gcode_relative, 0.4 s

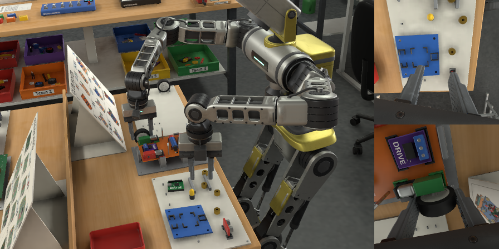R 509 -95 52, 0 -1 -100, 100 -8 0, 54. L 436 317 151, 0 0 -100, -94 34 0, 38. Base. Camera 769 1292 948, -25 -81 -53, -95 32 -5

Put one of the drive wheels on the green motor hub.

T1 G91 G1 X0.4 Y-0.6 Z0.4 A0.0 B0.1 C-0.3 S66.5
M100 (base) 0.1 0.4 0.1
